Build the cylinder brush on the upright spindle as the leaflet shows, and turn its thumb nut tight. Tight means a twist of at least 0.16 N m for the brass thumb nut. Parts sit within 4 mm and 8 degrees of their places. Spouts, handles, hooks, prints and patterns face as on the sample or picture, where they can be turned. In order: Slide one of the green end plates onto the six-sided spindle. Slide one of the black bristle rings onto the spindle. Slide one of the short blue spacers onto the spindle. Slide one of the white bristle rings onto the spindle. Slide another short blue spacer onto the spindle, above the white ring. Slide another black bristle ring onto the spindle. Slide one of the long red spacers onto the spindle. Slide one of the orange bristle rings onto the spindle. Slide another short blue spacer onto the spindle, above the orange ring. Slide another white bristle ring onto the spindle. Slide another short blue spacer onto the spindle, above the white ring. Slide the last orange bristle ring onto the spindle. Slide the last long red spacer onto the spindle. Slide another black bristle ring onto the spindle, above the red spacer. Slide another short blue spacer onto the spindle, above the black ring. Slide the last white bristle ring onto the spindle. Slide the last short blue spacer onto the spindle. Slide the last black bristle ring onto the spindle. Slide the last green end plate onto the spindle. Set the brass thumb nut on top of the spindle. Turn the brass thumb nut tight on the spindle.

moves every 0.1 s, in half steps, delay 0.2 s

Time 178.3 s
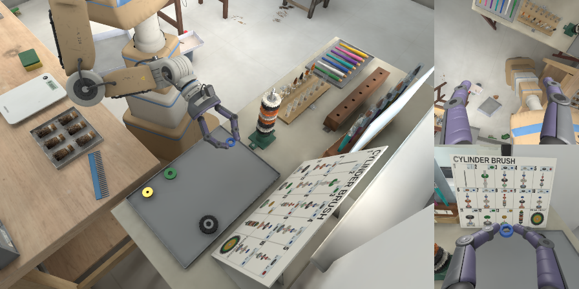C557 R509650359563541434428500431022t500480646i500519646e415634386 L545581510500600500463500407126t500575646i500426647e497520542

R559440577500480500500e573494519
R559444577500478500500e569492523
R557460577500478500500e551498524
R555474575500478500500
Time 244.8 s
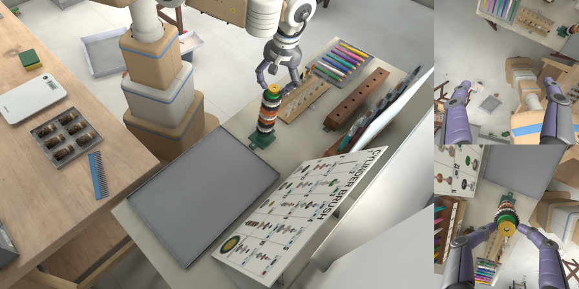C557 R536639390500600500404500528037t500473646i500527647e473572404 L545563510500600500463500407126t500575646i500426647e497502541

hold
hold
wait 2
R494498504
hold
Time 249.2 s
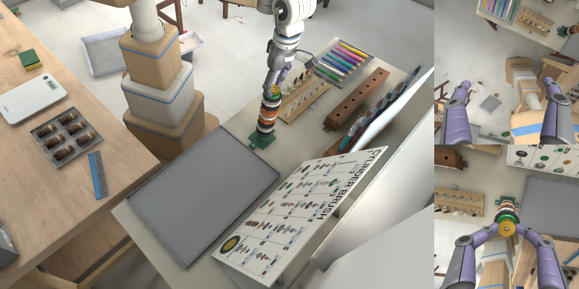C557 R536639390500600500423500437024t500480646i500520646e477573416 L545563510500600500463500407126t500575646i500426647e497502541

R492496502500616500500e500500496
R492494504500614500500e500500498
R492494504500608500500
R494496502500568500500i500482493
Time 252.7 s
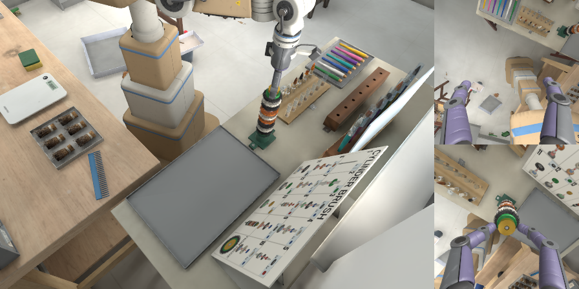C557 R536639391500600499495499400038t500472646i500527647e472587413 L545563510500600500463500407126t500575646i500426647e497503541

R496496502500390500500
R496496502500392500500
R496496502500390500500
R496498502500392500500
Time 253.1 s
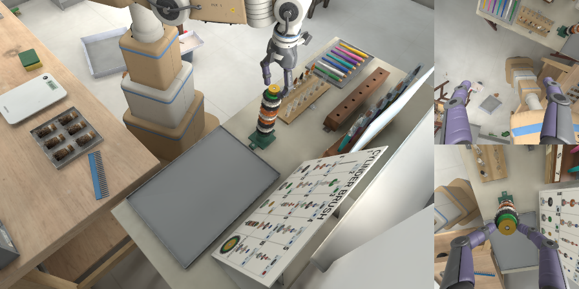C557 R536639390500600499567499426038t500472646i500527647e471589412 L545563510500600500463500407126t500575646i500426647e497503541

R496498502500390500500
R496496502500390500500
R496496502500390500500e507462478
R494496504500392502500
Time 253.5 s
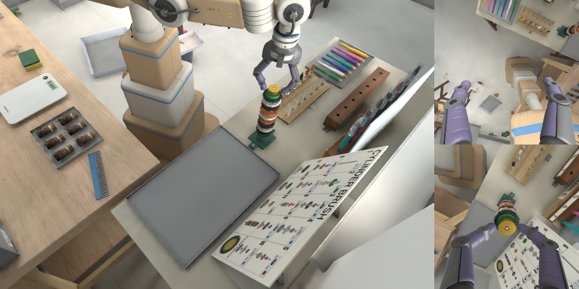C557 R536639390500600499600500496038t500472646i500527647e471588410 L545563510500600500463500407126t500575646i500426647e497503541

R494496504500392502500
R494496504500392500500
R494494502500392500500
R492494504500390500500
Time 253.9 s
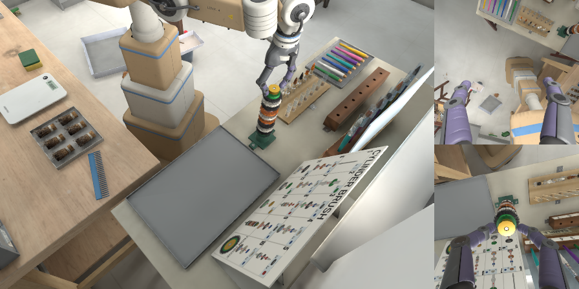C557 R536639390500600499574500567038t500472646i500527647e472580406 L545563510500600500463500407126t500575646i500426647e497502541

R492496502500390500500
R494496504500388500500
R494496504500390500500e502488500
R494496504500392500500e502504504
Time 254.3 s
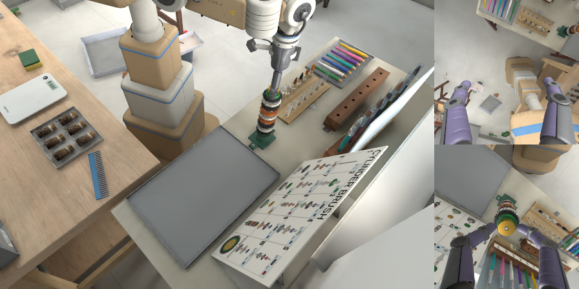C557 R536639390500600500504500600038t500472646i500527647e473573403 L545563510500600500463500407126t500575646i500426647e497502541

R494496504498398500500
R494496504498432500500
hold
R492496504500496500500
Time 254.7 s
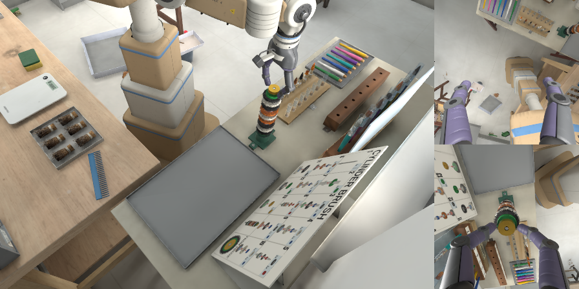C557 R536639390500600500436500577038t500472646i500527647e473572404 L545563510500600500463500407126t500575646i500426647e497502541

hold
hold
hold
hold
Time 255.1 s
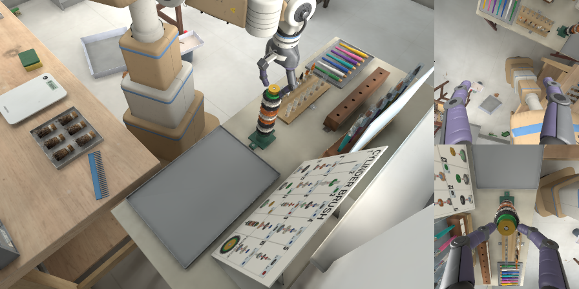C557 R536639390500600500433500574038t500472646i500527647e473572404 L545563510500600500463500407126t500575646i500426647e497502541

R494498504
hold
hold
R494496504
hold
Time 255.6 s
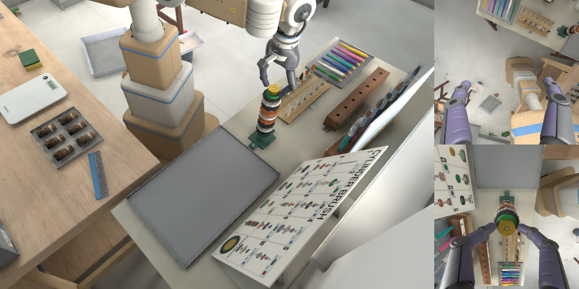C557 R536639390500600500433500574038t500472646i500527647e473572404 L545563510500600500463500407126t500575646i500426647e497502541

hold
Rt500505500i500494500
hold
Rt500505500i500494500
Rt500505500i500494500
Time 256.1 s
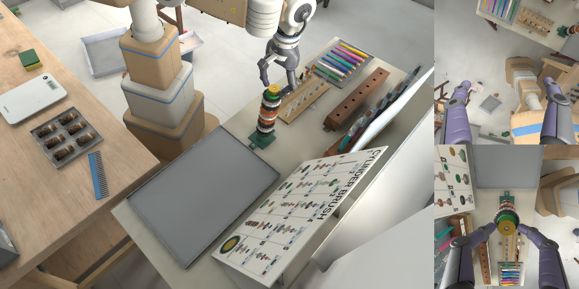C557 R536639390500600500433500574034t500475646i500525647e473572404 L545563510500600500463500407126t500575646i500426647e497502541

Rt500506498i500491497
Rt500516494i500476490
R494496502500506500500t500525488i500463480
R494494502500542500500t500527487i500460478
R494494504500582500500t500527487
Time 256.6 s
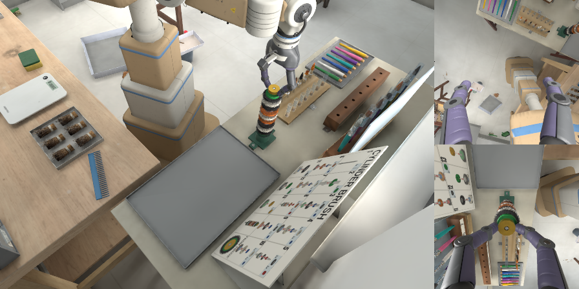C557 R536639390500600500434500575025t500479646i500521646e473572404 L545563510500600500463500407126t500575646i500426647e497502541

R492494504500604498500t500521491i500468485
R492494504500610498500t500516494i500475490e496528506
R490494502500606500500t500518493i500473488e496532510
R492496504502608500500t500521491i500469485
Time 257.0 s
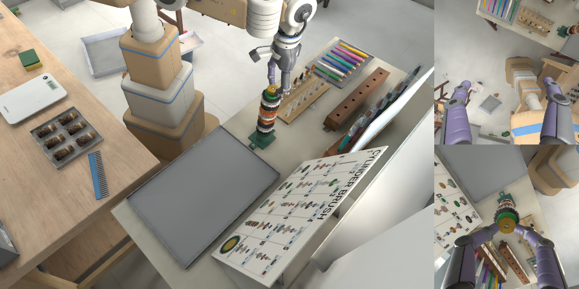C557 R536639390500600500494500600022t500480645i500519646e472576404 L545563510500600500463500407126t500575646i500426647e497502541

R492496504502610500500t500524489i500466482
R492494506500606500500t500526487i500463479
R492494506500610500500
R494494506500610500500t500526488
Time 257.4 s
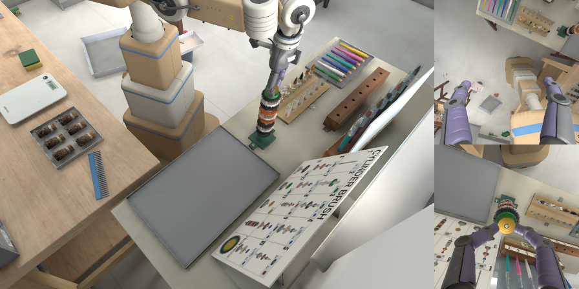C557 R536639390500600500565500576022t500480645i500519646e471584407 L545563510500600500463500407126t500575646i500426647e497502541

R494494506500608500500
R496494506498606500500
R498494506498608500500
R498494506500610500500
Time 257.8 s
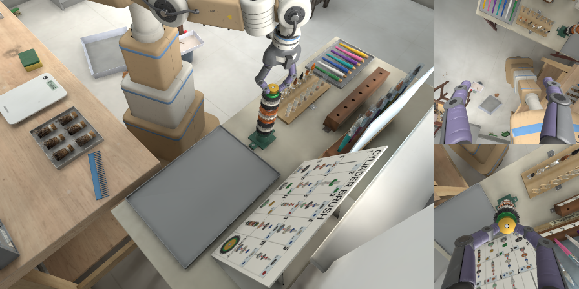C557 R536639390500600500600500509022t500480645i500519646e470588410 L545563510500600500463500407126t500575646i500426647e497502541

R498494506500606500500
R498494504500608500500
R498494504498610500500
R498494504498610500500
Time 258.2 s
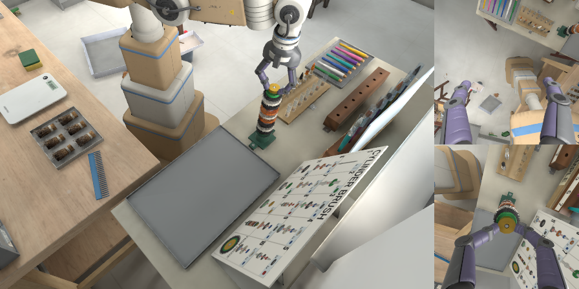C557 R536639390500600501577501436022t500480645i500519646e471588412 L545563510500600500463500407126t500575646i500426647e497502541

R498494504498608500500
R498494502498606500500
R498494502498608500500
R498494500500610500500
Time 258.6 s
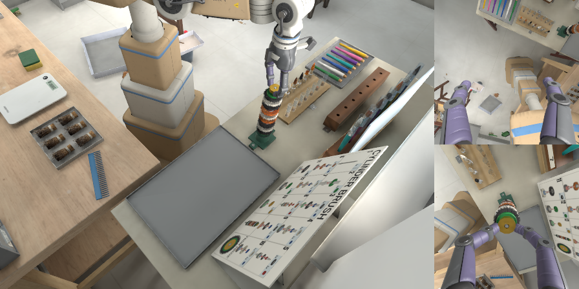C557 R536639391500600501510501401022t500480645i500519646e473585414 L545563510500600500463500407126t500575646i500426647e497503541

R498492500500610500500
R496492500498608500500
R496494500498608500500
R496494498498604500500
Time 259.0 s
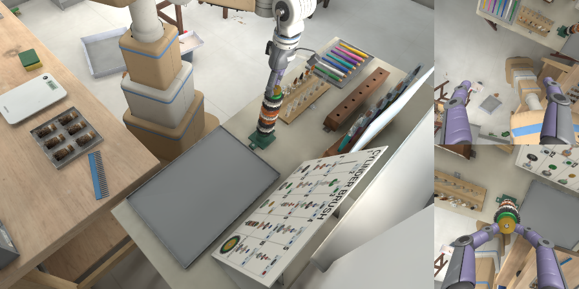C557 R536639391500600501437501422022t500480645i500519646e476577416 L545563510500600500463500407126t500575646i500426647e497503541

R494492498498588500500
R494494498498574500500e500498496
R494494498498566498500
R492494498498564498500
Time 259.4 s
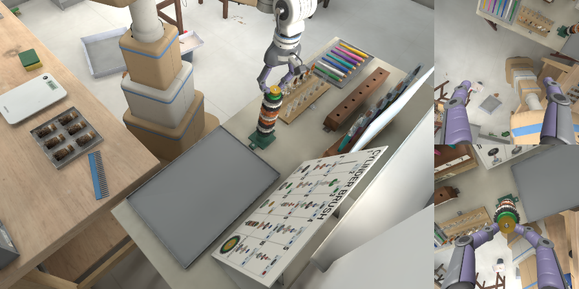C557 R536639391500600501403500476021t500481645i500519646e477573417 L545563510500600500463500407126t500575646i500426647e497503541

R492494498500564500500
R492494496500558500500
R492494496498538500500
R492494496498516500500
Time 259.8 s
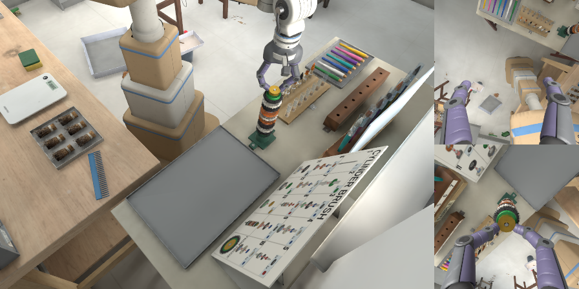C557 R536639391500600501402500520020t500481645i500518646e477572417 L545563511500600500463500407126t500575646i500426647e497503541

hold
hold
Rt500519492i500472487
Rt500507498i500490497
Rt500499500i500501500
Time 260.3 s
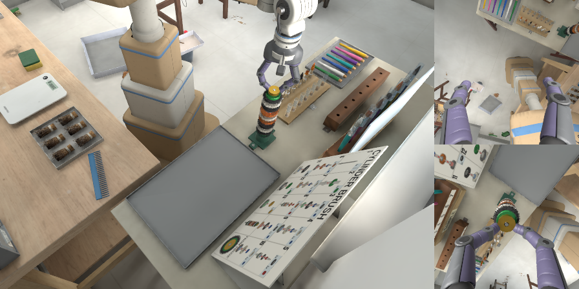C557 R536639391500600500403499526021t500481645i500518646e477572417 L545563511500600500463500407126t500575646i500426647e497502541

R490494496t500497500i500503500
Rt500495500i500504500
Rt500489500i500510500
Rt500490500i500511500
Rt500494500i500507500
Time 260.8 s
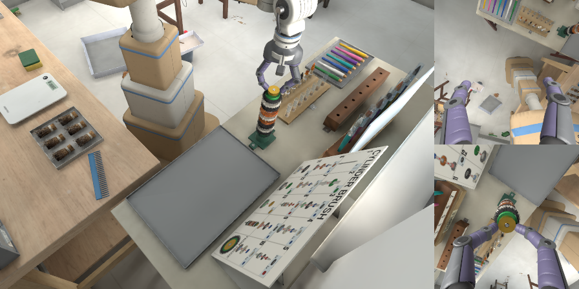C557 R536639391500600500404500527030t500476646i500523646e477571416 L545563510500600500463500407126t500575646i500426647e497503541

Rt500499500
hold
hold
hold
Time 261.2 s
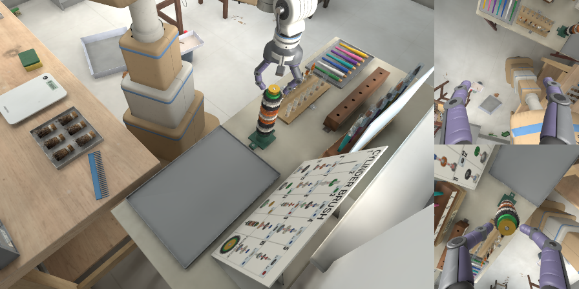C557 R536639390500600500404500527046t500468646i500531646e477571416 L545563510500600500463500407126t500575646i500426647e497503541

R492492502 L496494502
R494480502e500486498 L496484502e502488494
R494464502e500466498 L494468502e504470496
R492448504e500450498 L494452502e502460492
R490442504e502444500 L496442504e501460486
R492442504e500444498 L496444502e503460488
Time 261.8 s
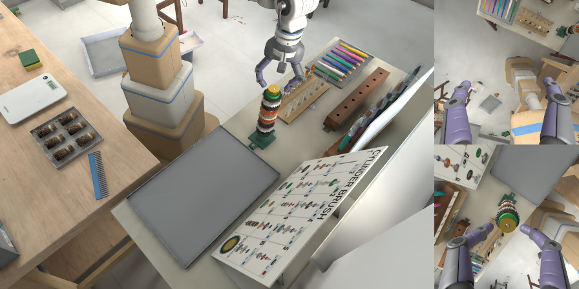C557 R536634390500600500404500527046t500468646i500531646e477565416 L545558510500600500463500407126t500575646i500426647e497497541

R492448502e500450498 L496452502e504460490
R492452502e500452498 L496456502e504460492
R492452502e500454498 L498454502e502460494
R492458504e498458498 L496460502e504460496
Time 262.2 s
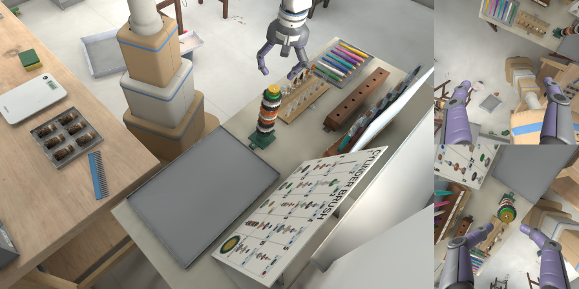C557 R536623390500600500404500526046t500468646i500531646e477554416 L545547510500600500463500407126t500575646i500426647e496487540

R492470504e498470498 L496472502e508468498
R492486504
hold
hold
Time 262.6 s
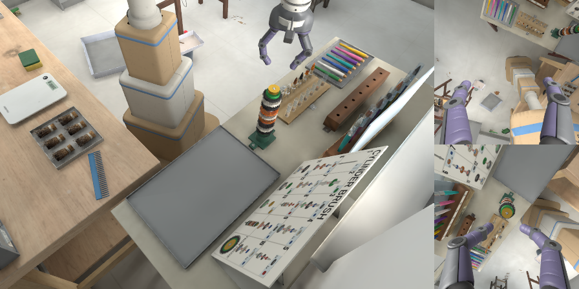C557 R536617391500600500404500527046t500468646i500531646e477547416 L545540510500600500463500407126t500575646i500426647e497480541

hold
R492494502
hold
hold
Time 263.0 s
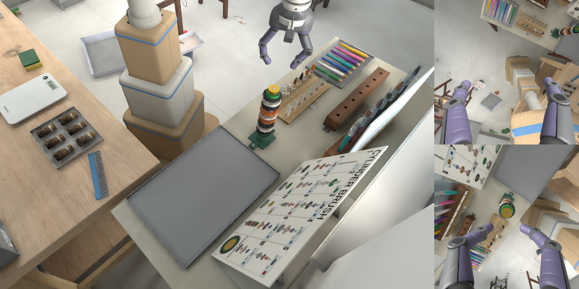C557 R536617390500600500404500527046t500468646i500531646e477547416 L545540510500600500463500407126t500575646i500426647e497480541

hold
hold
hold
hold
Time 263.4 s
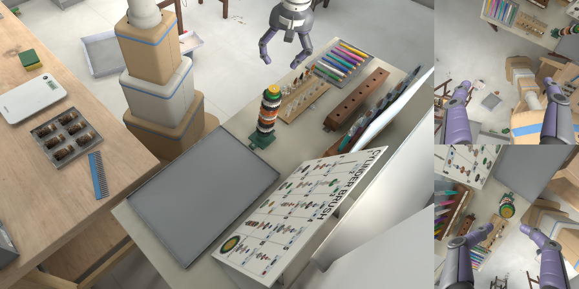C557 R536617390500600500404500526046t500468646i500531646e477547416 L545540510500600500463500407126t500575646i500426647e497480541

hold
hold
hold
hold
